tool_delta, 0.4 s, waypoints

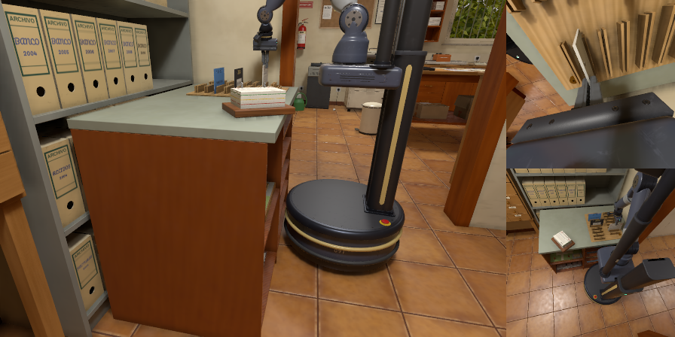R 62 67 1522, 4 98 21, -98 0 20, 3. Base. Camera 968, 1 38 93, 100 -1 0

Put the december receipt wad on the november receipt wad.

R527495438518509505497 B500500500
